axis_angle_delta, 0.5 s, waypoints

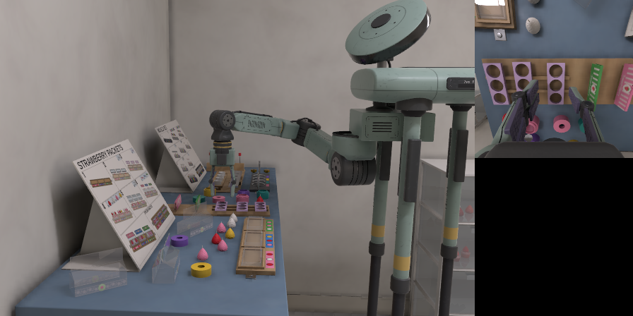R 641 -138 75, 0 1 -100, 100 3 0, 54. Base. Camera 491 1389 447, 6 -98 -16, -100 -7 1

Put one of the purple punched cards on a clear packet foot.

position: 0.3 -0.5 -1.0; rotation: -0.88 -0.44 -0.16 0.4
base: 0.0 0.0 0.0
